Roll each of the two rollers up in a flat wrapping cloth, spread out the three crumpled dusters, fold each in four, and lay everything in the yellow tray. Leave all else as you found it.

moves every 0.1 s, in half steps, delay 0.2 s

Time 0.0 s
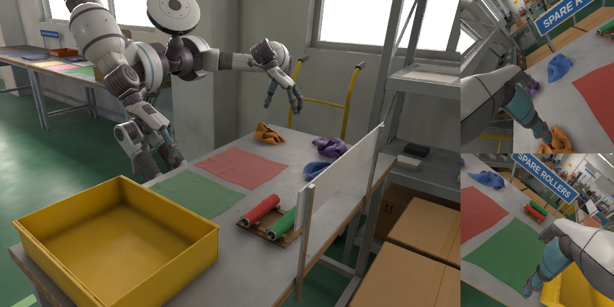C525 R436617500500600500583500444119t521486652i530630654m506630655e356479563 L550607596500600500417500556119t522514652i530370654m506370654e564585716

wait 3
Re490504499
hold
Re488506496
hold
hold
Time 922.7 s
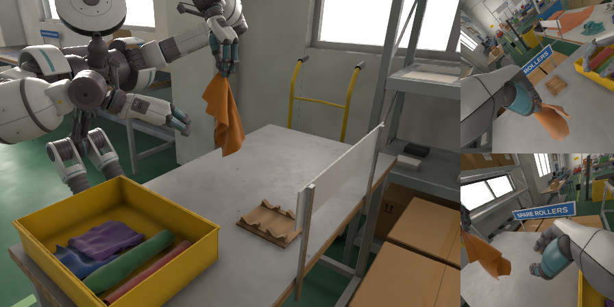C525 R456584475540563566586499448034t522531653i530585655m506586654e302582435 L489554522500600500436500576000t518451654i526434655m508435657e496526653

R500502500502502500500
hold
hold
hold
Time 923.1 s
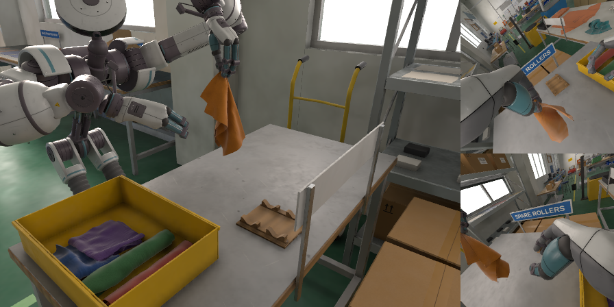C525 R455585475543561566584500445034t522531653i530585655m506586654e299583436 L489555522500600500433500574000t519451654i526434655m508435657e496526653

hold
hold
hold
hold
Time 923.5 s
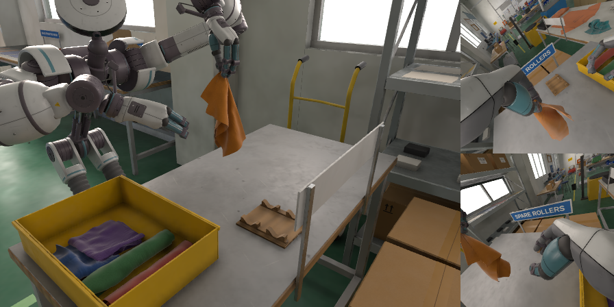C525 R455585475543562566584500445034t522531653i530585655m506586654e299582436 L489555522500600500433500575000t518451654i526434655m508435657e496526653

hold
hold
hold
hold
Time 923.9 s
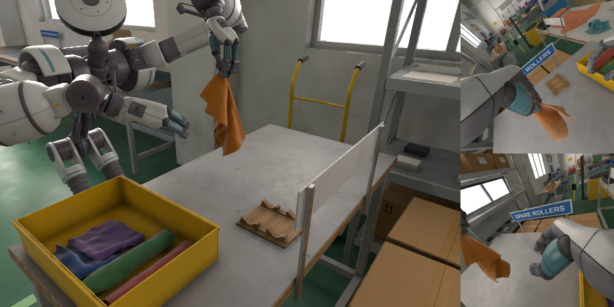C525 R455585475543562566584500445034t522531653i530585655m506586654e299582436 L489555522500600500433500575000t518451654i526434655m508435657e496526653

hold
hold
hold
hold
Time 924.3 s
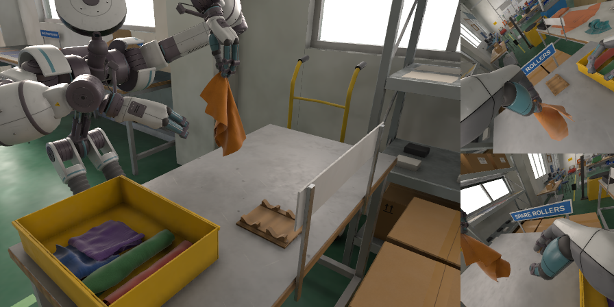C525 R455585475543562566584500445034t522531653i530585655m506586654e299582436 L489555522500600500433500575000t519451654i526434655m508435657e496526653

hold
hold
hold
hold
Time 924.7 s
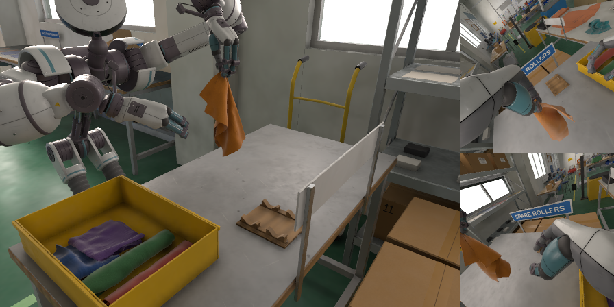C525 R455585475543562566584500445034t522531653i530585655m506586654e299582436 L489555522500600500433500575000t518451654i526434655m508435657e496526653

hold
hold
hold
hold
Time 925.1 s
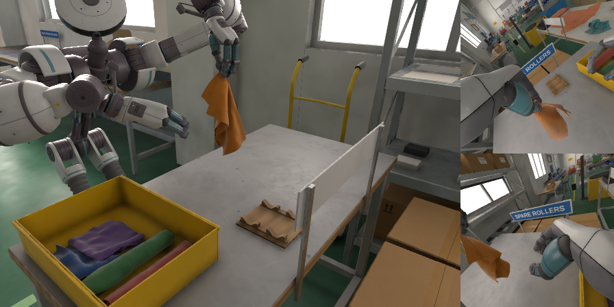C525 R455585475543562566584500445034t522531653i530585655m506586654e299582436 L489555522500600500433500575000t519451654i526434655m508435657e496526653

hold
hold
hold
hold
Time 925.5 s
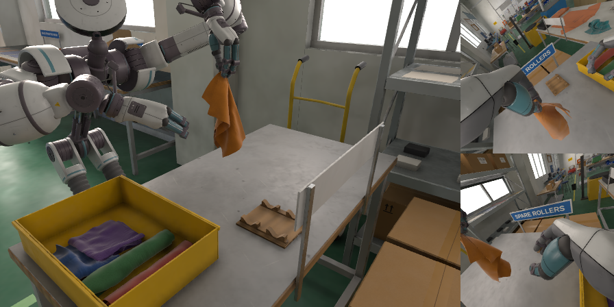C525 R455585475543562566584500445034t522531653i530585655m506586654e299582436 L489555522500600500433500575000t519451654i526434655m508435657e496526653

hold
hold
hold
hold
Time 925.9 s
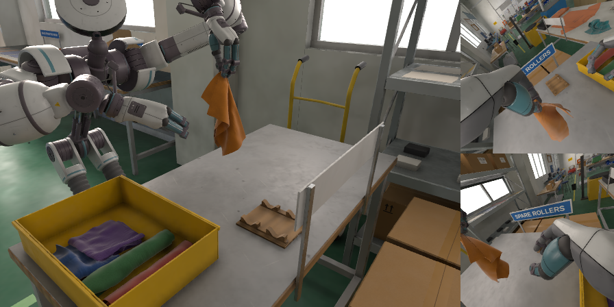C525 R455585475543562566584500445034t522531653i530585655m506586654e299582436 L489555522500600500433500575000t519451654i526434655m508435657e496526653

hold
hold
hold
hold
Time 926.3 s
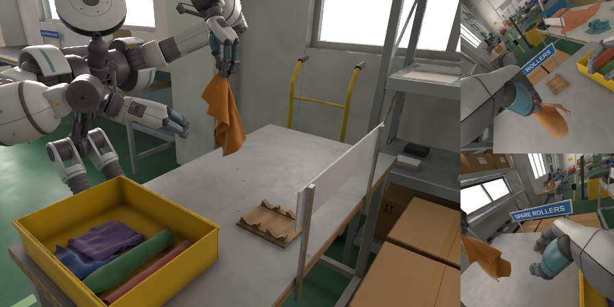C525 R455585475543562566584500445034t522531653i530585655m506586654e299582436 L489555522500600500433500575000t519451654i526434655m508435657e496526653

hold
hold
hold
hold
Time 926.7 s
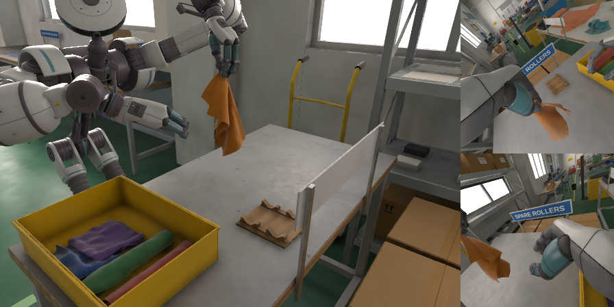C525 R455585475543562566584500445034t522531653i530585655m506586654e299582436 L489555522500600500433500575000t519451654i526434655m508435657e496526653

hold
hold
hold
hold
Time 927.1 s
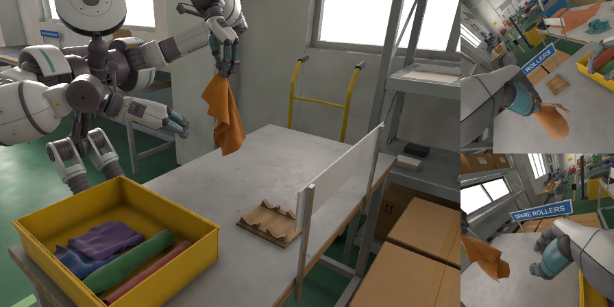C525 R455585475543562566584500445034t522531653i530585655m506586654e299582436 L489555522500600500433500575000t519451654i526434655m508435657e496526653

hold
hold
hold
hold
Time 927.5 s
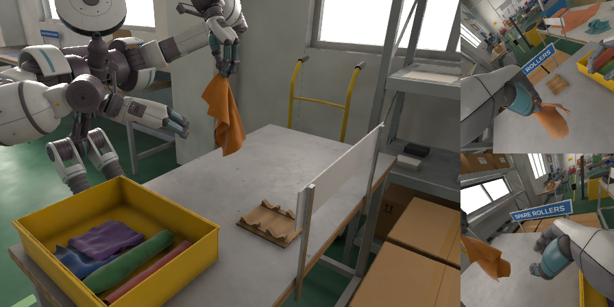C525 R455585475543562566584500445034t522531653i530585655m506586654e299582436 L489555522500600500433500575000t519451654i526434655m508435657e496526653

hold
hold
hold
hold
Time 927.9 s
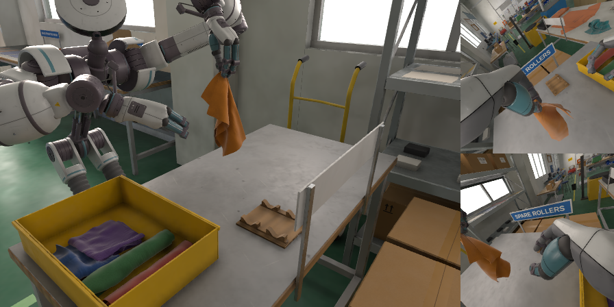C525 R455585475543562566584500445034t522531653i530585655m506586654e299582436 L489555522500600500433500575000t519451654i526434655m508435657e496526653

hold
hold
hold
hold
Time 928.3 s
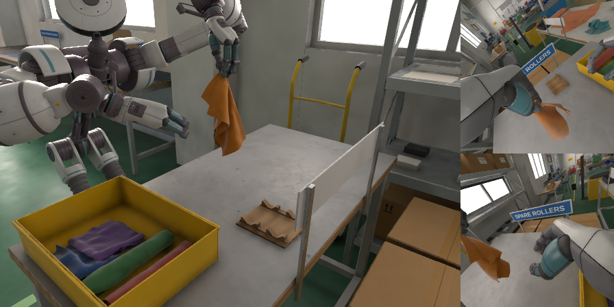C525 R455585475543562566584500445034t522531653i530585655m506586654e299582436 L489555522500600500433500575000t519451654i526434655m508435657e496526653

hold
R504498503t500501500i500498500m500498500 L502496500500494500500
R512496504502502498500t500499500i500499500m501500500 L504494499500490500500
R519492507505504497500t500506499i500495499m500498499 L506492497500484498500
R523490507505504497500t500500501i500499500m500499500 L508492497500480498500
R527488510505504497500t500503500i500498500m500497500 L508490497498476498500
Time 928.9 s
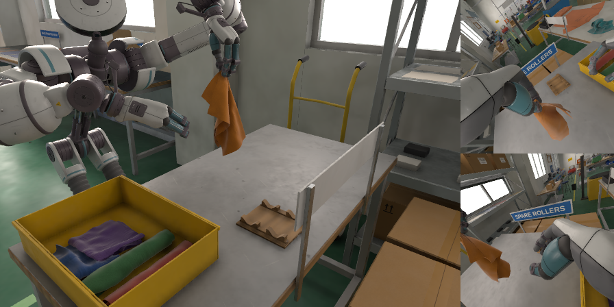C525 R456585475543561566584500445033t522531653i530584655m506585654e300583436 L489554522500600500431500573000t519451654i526434655m508435657e496525652

R529488510505506497500t500508499i500495499m500497500 L510490497498474498500e499492480
R530486514505506495500t500501500i500499500m500500501 L511488495498474498500e504502470
R531486512505506495500t500501500i500499500m499500500 L511488495500474498500e502498470
R531488512506506497500t500497501i500502501m500499500 L511490495500472498500
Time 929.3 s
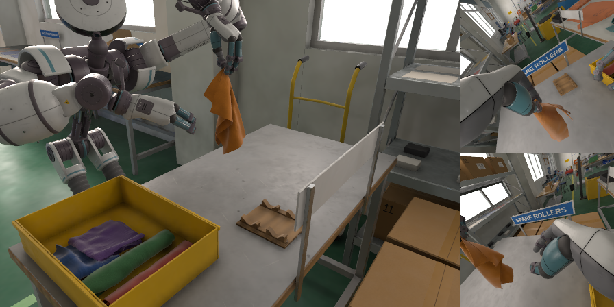C525 R462582477547558567582500442025t522536653i530580654m506582654e305584435 L491552522502600499420502560000t519451654i526434655m508435657e495522649

R529488512506506497500 L509488495501472496500
R528486514505504497500 L508488497499474496500
R528488514503504496500 L510488497499474496500
R530488516503504496500 L510488497498474498500
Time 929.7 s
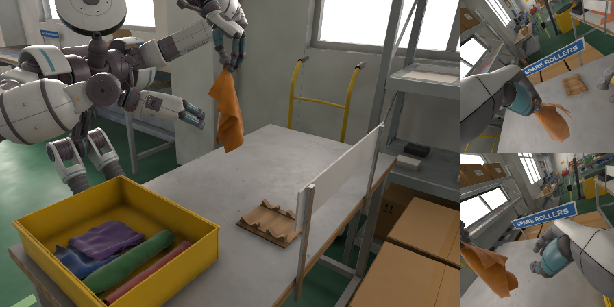C525 R468579480551553567579500439025t522535653i530581655m506581654e311584435 L493550521503600499410503543000t519451654i526434655m508435657e495521643

R530488516505504497500 L511488495498474498500
R528488514505504497500 L511488495499474496500e487476474
R528488514503504496500e531500498 L509488495501474496500e485472474
R528486516503504496500e530498500 L508488497499474496500e481466477
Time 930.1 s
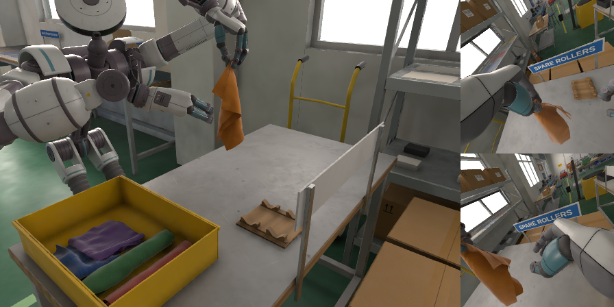C525 R474576484554550567578500437026t522535653i530581655m506581654e318586434 L496547520505600498403505525000t519451654i526434655m508435657e494518638

R528486516505504497500 L508488497499474496500e483468477
R528486516505504497500 L510488497499474494500
R530488516503504496500 L511490495499474496500
R530488516503502496500 L511488495499474496500
